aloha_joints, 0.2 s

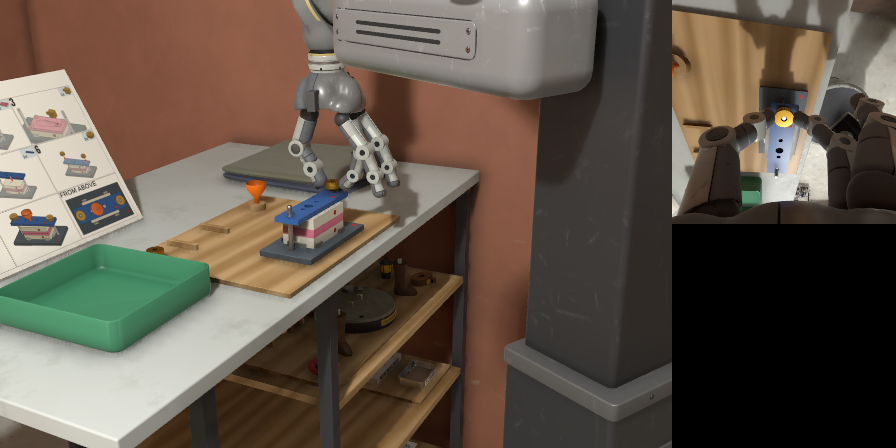R joints -9 60 -24 102 35 34 96, 574 -99 103, -2 -1 -100, -85 -52 2, 22, tips 0 -24 176, 30 95 176, 0 22 178, -30 95 176. Torso joints 959. Base. Camera -502 586 470, 79 -51 -33, -55 -84 -3
[-0.159, 1.041, -0.422, 1.775, 0.614, 0.598, 1.670, 0.15, 0.000, -0.024, 0.176, 0.030, 0.095, 0.176, 0.000, 0.022, 0.178, -0.030, 0.095, 0.176, 0.959, 0.000, 0.000, 0.000]

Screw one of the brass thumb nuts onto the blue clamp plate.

[-0.159, 1.040, -0.419, 1.777, 0.614, 0.593, 1.665, 0.18, 0.000, -0.027, 0.176, 0.030, 0.095, 0.176, 0.000, 0.025, 0.178, -0.030, 0.095, 0.176, 0.959, 0.000, 0.000, 0.000]
